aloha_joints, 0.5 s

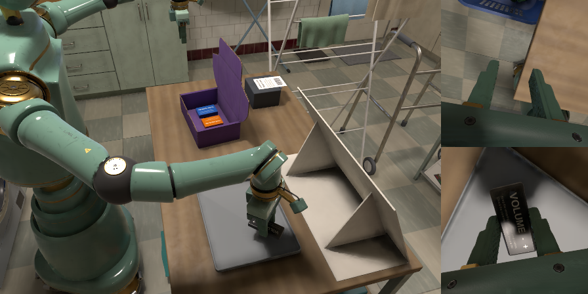R joints 85 57 -74 57 107 -101 79, 573 -544 59, 8 -9 -99, -75 -66 0, 35. L joints 102 44 -81 76 133 -126 73, 581 314 181, 0 1 -100, -6 -100 -1, 38. Torso joints 282. Base. Camera 324 -924 726, 24 70 -68, 95 -32 0
[1.786, 0.771, -1.418, 1.327, 2.323, -2.192, 1.267, 0.34, 1.482, 0.998, -1.297, 0.991, 1.873, -1.756, 1.378, 0.32, 0.282, 0.000, 0.000, 0.000]

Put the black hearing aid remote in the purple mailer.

[1.783, 0.771, -1.417, 1.326, 2.320, -2.190, 1.264, 0.34, 1.589, 0.996, -1.361, 1.407, 1.989, -1.924, 1.648, 0.22, 0.283, 0.000, 0.000, 0.000]
